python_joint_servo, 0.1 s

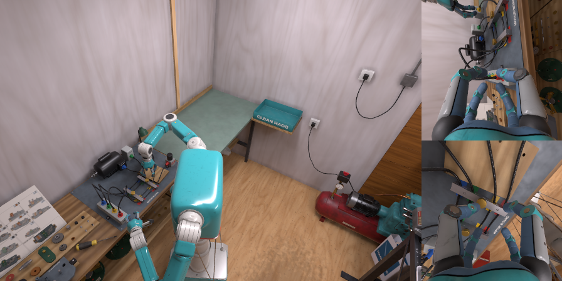R joints 68 69 -67 128 87 -86 -62, 359 -252 986, 0 0 -100, -70 71 0, 57, tips 0 -35 123, 35 0 123, 0 35 123, -35 0 123. L joints 12 46 -32 134 -125 38 -136, 369 91 996, 43 -84 -34, -79 -17 -59, 27, tips 0 20 123, 20 0 123, 0 -20 123, -20 0 123. Torso joints 494. Base. Camera -60 821 2226, 1 -76 -65, -100 -5 4
right.servo_j([1.184, 1.204, -1.167, 2.228, 1.513, -1.494, -1.080])
right.gripper.move(0.057)
right.move_thumb(0.000, -0.035, 0.123)
right.move_index(0.035, 0.000, 0.123)
right.move_middle(0.000, 0.035, 0.123)
right.move_ring(-0.035, 0.000, 0.123)
left.servo_j([0.216, 0.810, -0.561, 2.344, -2.176, 0.670, -2.373])
left.gripper.move(0.027)
left.move_thumb(0.000, 0.020, 0.123)
left.move_index(0.020, 0.000, 0.123)
left.move_middle(0.000, -0.020, 0.123)
left.move_ring(-0.020, 0.000, 0.123)
torso.move(0.494)
base.move(0.000, 0.000, 0.000)

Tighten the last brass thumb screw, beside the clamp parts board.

right.servo_j([1.213, 1.270, -1.118, 2.336, 1.589, -1.523, -0.841])
right.gripper.move(0.059)
right.move_thumb(0.000, -0.036, 0.123)
right.move_index(0.036, 0.000, 0.123)
right.move_middle(0.000, 0.037, 0.123)
right.move_ring(-0.036, 0.000, 0.123)
left.servo_j([0.213, 0.827, -0.550, 2.356, -2.161, 0.667, -2.371])
